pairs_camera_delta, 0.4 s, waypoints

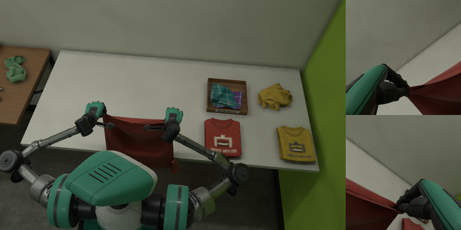R -12 23 1420, 0 26 97, 10 -96 26, 0, tips 15 46 125, 23 56 127, 4 54 126, -13 47 122, -27 49 109. L -331 -3 1430, 1 25 97, -10 96 -25, 0, tips 15 -47 124, 23 -56 127, 8 -56 128, -12 -47 121, -28 -49 110. Base. Camera 2262, 2 -57 -82

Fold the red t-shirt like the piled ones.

R: position x=+0 y=+0 z=+0 thumb thumb_x=+5 thumb_y=+41 thumb_z=-24 index index_x=-5 index_y=-29 index_z=-13 middle middle_x=+0 middle_y=-12 middle_z=-6 ring ring_x=+0 ring_y=+1 ring_z=+0 little little_x=+0 little_y=+1 little_z=+0 | L: position x=+0 y=+0 z=+0 grip=+1 thumb thumb_x=+6 thumb_y=-41 thumb_z=-24 index index_x=-4 index_y=+26 index_z=-13 middle middle_x=-2 middle_y=+17 middle_z=-9 ring ring_x=+0 ring_y=+0 ring_z=+0 | base forward=+71 left=+5 turn_left=+0.0
